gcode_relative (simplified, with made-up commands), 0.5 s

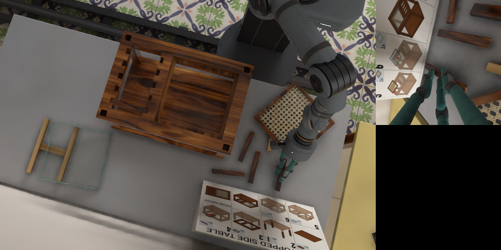R 630 148 36, 62 -1 -79, -41 -86 -31, 21. Base. Camera 735 -178 1350, -15 -4 -99, -27 96 0

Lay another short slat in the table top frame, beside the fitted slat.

G91 G1 X9.8 Y-39.3 Z97.1 A0.0 B0.9 C-8.7 S0.4
